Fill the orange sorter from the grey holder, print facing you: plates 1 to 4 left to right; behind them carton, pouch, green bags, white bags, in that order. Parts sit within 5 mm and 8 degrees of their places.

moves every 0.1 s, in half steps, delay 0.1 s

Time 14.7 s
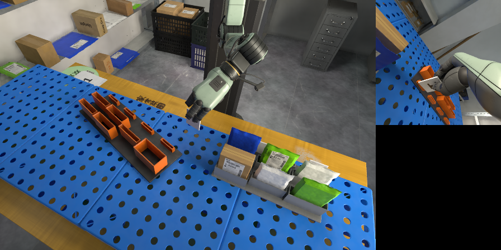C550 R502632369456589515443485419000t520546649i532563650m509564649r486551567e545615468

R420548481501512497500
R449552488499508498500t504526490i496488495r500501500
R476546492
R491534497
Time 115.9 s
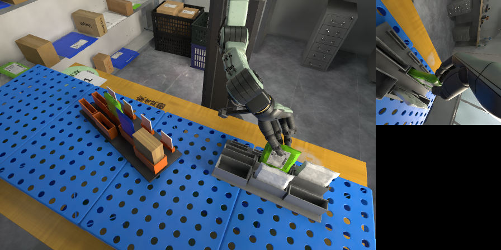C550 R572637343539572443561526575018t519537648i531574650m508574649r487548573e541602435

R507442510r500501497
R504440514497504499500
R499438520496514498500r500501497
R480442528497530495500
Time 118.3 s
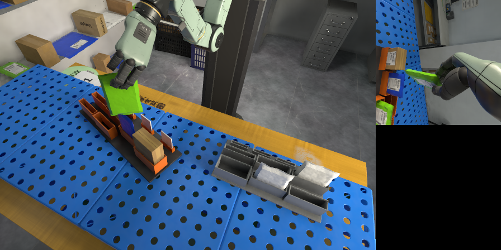C550 R450593368437577504497503400018t519537648i531574650m508574650r487552567e519605448

R380524522499574506500
R397546533502570503500
R416566544508564502500
R440576547510552501500
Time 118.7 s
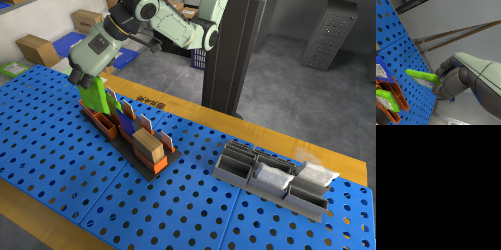C550 R426601376448577537445503417018t519537648i531574650m508574650r487552567e512599441

R463576542508538497500
R481568529505524497500
R492558517503514498500
R498544508
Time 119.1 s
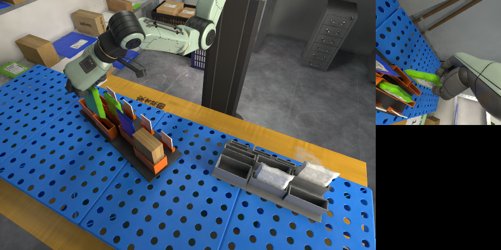C550 R419616385462576553425509434018t519537648i531574650m508574650r487552567e510598440

R499530503
R501516502
R501508502
R500502500
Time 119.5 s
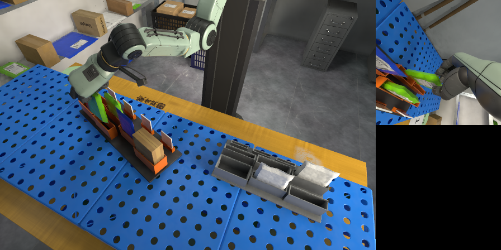C550 R419622386463576554425509435018t519537648i531574650m508574650r487552567e511599442

hold
hold
R500500500502500499500
R501504497502500496500
R502506496503502493500
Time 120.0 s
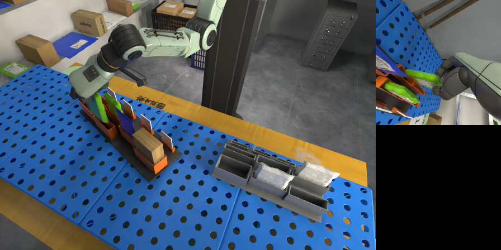C550 R419622386463576554425510435018t519537648i531574650m508574650r487552567e511599442

R502508496503502491500
R502508496502500492500
R501508497
R500508500
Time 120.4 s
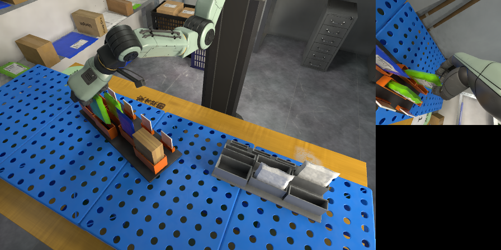C550 R420624385468577556425515436018t519537648i531574650m508574650r487552567e509597440

R500508500
R500510500
R500510500
R501508502
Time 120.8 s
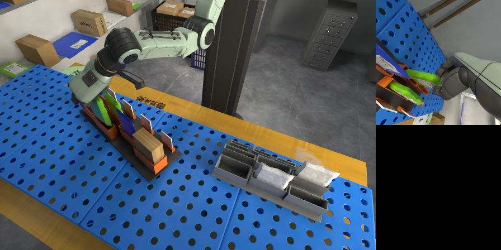C550 R420626385468577556425515436018t519537648i531574650m508574650r487552567e509597440

R501508502
R500506500
hold
hold
